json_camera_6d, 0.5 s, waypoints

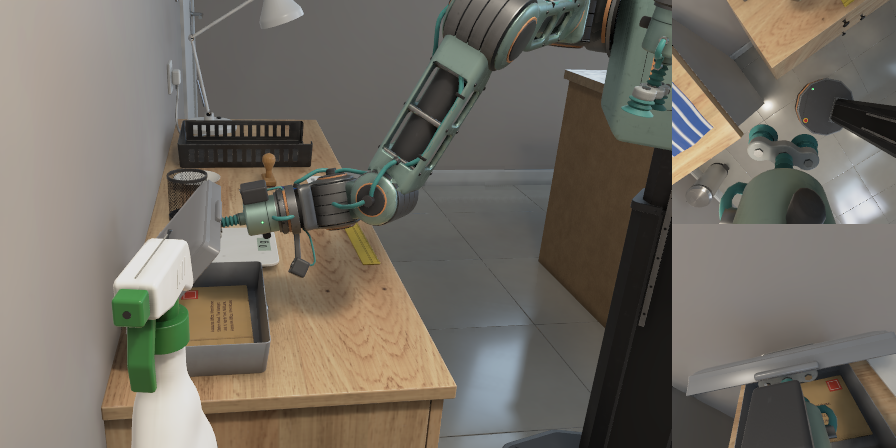R -186 3 936, -98 18 -9, -15 -39 91, 40. L 333 -125 726, -17 87 46, 64 -26 72, 40. Camera 535, 4 -92 -38
{"right": {"position": [-0.186, 0.003, 0.936], "rotation": [-0.133, -0.901, -0.413, -0.155, -0.392, 0.907], "gripper": 0.040}, "left": {"position": [0.333, -0.125, 0.726], "rotation": [-0.749, -0.417, 0.515, 0.642, -0.262, 0.720], "gripper": 0.040}}

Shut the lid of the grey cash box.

{"right": {"position": [-0.155, 0.030, 0.955], "rotation": [-0.492, -0.765, -0.416, -0.156, -0.393, 0.906], "gripper": 0.040}, "left": {"position": [0.333, -0.125, 0.726], "rotation": [-0.749, -0.417, 0.515, 0.642, -0.262, 0.721], "gripper": 0.040}}
